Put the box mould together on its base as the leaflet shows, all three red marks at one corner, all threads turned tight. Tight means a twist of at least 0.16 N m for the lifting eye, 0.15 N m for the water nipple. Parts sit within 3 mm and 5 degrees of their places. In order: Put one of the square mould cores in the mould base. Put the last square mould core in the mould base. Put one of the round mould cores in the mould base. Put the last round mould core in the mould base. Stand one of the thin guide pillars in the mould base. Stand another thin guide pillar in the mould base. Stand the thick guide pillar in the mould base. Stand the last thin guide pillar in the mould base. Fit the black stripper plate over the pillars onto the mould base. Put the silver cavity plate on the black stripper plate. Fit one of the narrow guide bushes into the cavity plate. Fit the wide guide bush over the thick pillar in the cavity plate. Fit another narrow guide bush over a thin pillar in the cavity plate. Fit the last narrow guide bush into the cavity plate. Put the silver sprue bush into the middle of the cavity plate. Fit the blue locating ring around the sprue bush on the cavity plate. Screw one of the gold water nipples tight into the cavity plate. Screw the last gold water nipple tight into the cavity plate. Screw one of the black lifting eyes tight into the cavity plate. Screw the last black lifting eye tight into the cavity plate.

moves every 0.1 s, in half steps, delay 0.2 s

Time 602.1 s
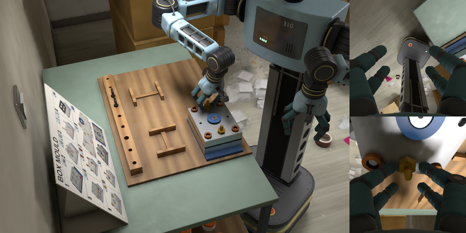C543 R519733515477596518425495435031t518477631i519524631m481524631r481477631e486671566 L583699445500600501406500534061t519539631i519461631m481462631r481538631e656665452

R493502490500388500500t500504500i500495500m500496500r500505500
R498500494500424500500t500503501i500496501m500497501r500504501
R500500498500460500500t500504500i500496500m500496500r500504500
R500500502500492500500t500499500i500499500m500496500
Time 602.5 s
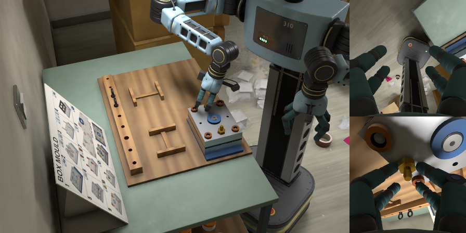C543 R517733513471596498487494401023t518480631i519519631m481520631r481481631e484669571 L583699445500600501406500534061t519539631i519461631m481462631r481538631e656666452

R502500506500534500500t500503499i500495498m500496499r500504499
R503500512500576500500t500506498i500489496m500492497r500509497
R505500516500614500500t500510497i500484494m500488495r500513495
R509500515500638500500i500485494
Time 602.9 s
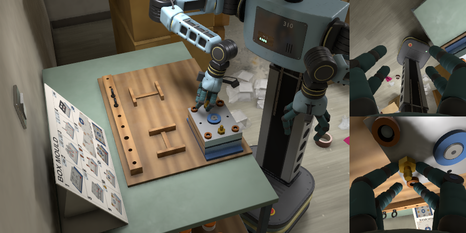C543 R517733513471596498489495401021t518481631i519518631m481516631r481485631e484670570 L583699445500600501406500534061t519539631i519461631m481462631r481538631e656666452

R513500515500650500500t500510497i500484494m500492497r500508497
R517498513500656502500e508512479
R519498511500658502500e502510494
R519498507502658500500e498510502
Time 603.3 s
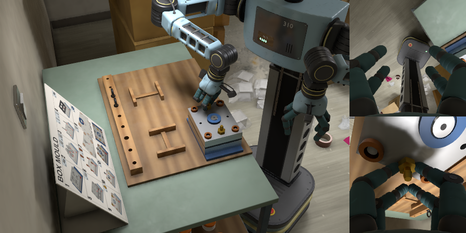C543 R519733515478596519424495435018t518482631i519517631m481507627r481494627e486672566 L583699445500600501406500534061t519539631i519461631m481462631r481538631e656666452

R520500502500658500500
R518500499500658500500
R518498495500658500500
R515498491500658500500
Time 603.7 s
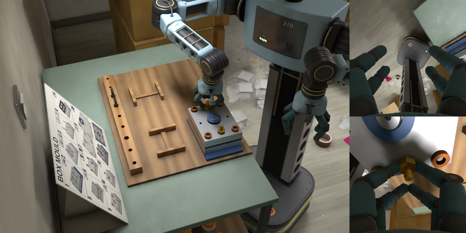C543 R522733516500596530402495518018t518483631i519517631m481507627r481494627e485674568 L583700445500600501406500534061t519539631i519461631m481462631r481538631e656665452

R513500487500658500500i500485494m500498499r500502499
R509500485500660500500e481500560
R505500484500660500500t501508497e483494562
R501498484500660498500e485490563
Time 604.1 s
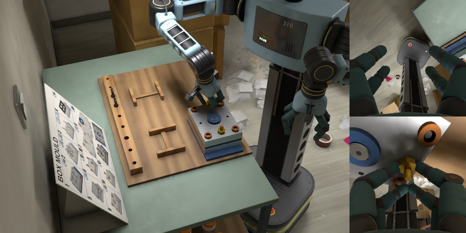C543 R525733514523596518452495588018t518483631i519517631m481507627r481494627e482675576 L583699445500600501406500534061t519539631i519461631m481462631r481538631e656665452

R497498484500658498500
R493500485500658498500i500483494m500497499r500503499
R489500487500658498500t500509497r500504498
R485500491500658498500
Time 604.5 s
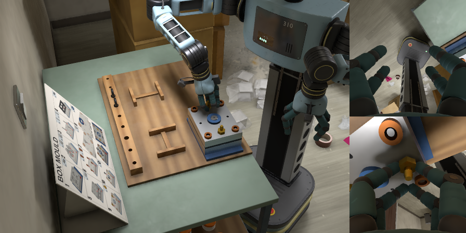C543 R525733511528596493538495592018t519483630i519517631m481507627r481494627e479673586 L583699445500600501406500534061t519539631i519461631m481462631r481538631e656665452

R483500493500658498500
R484500497500660498500e502482498
R482500501500660498500e503478484
R484500505498652498500
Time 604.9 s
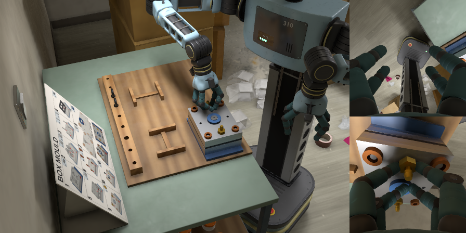C543 R522734508513596474595495529018t519483630i519517631m481507627r481494627e479671590 L583699445500600501406500534061t519539631i519461631m481462631r481538631e656665452

R488500505498610500500
R494500504498562500500
hold
hold
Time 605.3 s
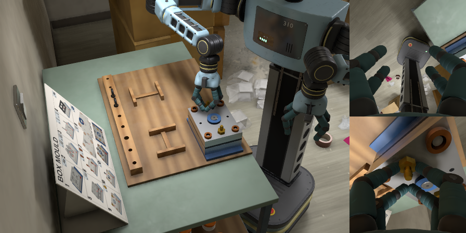C543 R519733509491596472590495456018t518483630i519517631m481507627r481494627e480669585 L583699445500600501406500534061t519539631i519461631m481462631r481538631e656665452

hold
hold
R500500502500498500500t500504499i500491497m500498499r500502499
R502500500500490500500t500501500i500501500m500499500r500499500
R504498500500468500500t500498500i500502500m500502500r500498500
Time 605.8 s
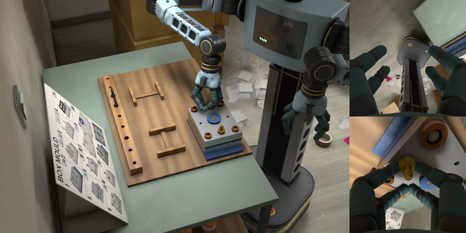C543 R519733509490595472587495451018t518483630i519517631m481508627r481494627e480669585 L583699445500600501406500534061t519539631i519461631m481462631r481538631e656665452

R508498497500440498500t500496500i500504500m500505500r500496500
R512498497500406498500t500493500i500506500m500510502r500490502
R514498499500378498500t500493500m500511502r500487502e498508522
R516498503498362500500i500503500m500510503r500488503e497508518
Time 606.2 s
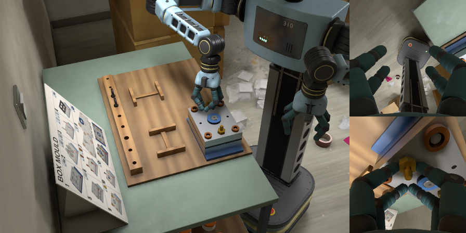C543 R520733509496596471595495469024t519480631i519520632m481510628r481492627e479670587 L583699445500600501406500534061t519539631i519461631m481462631r481538631e656665452

R516498505498354500500t500498500m500508502r500491502
R517498509498352498500
R515498511498352498500t500502501r500497501
R515498513498352498500
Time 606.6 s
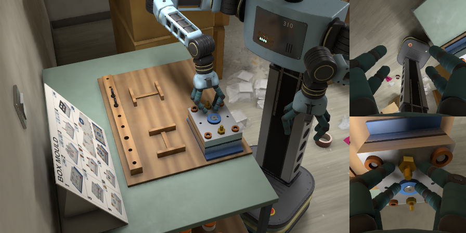C543 R523733509517596477590495543034t519474631i519524632m481521630r481479630e479672589 L583699445500600501406500534061t519539631i519461631m481462631r481538631e656666452

R511498515498352498500t500502500
R509500517498352500500r500499500e511508441
R506500520500352500500e513506439
R502500520500352500500e517498436
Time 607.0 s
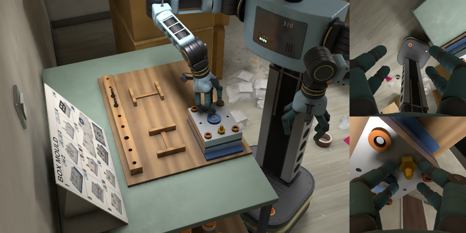C543 R525733511529596496530494595032t519476631i519524632m481523631r481477631e480674582 L583699445500600501406500534061t519539631i519461631m481462631r481538631e656665452

R498500520500352500500
R493498519500352500500
R491498517500352500500
R487498513500352500500
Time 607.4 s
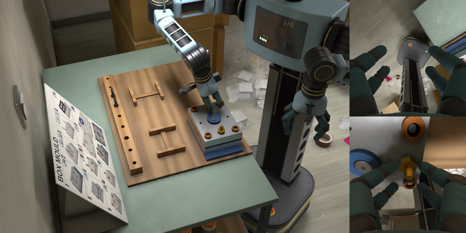C543 R525733514522596519450495586031t519477631i519524632m481523631r481476631e483674573 L583700445500600501406500534061t519539631i519461631m481462631r481538631e656665452

R485500511500352500500
R483500507500352500500
R482500505500352500500e512486477
R484498501500352500500e505482492
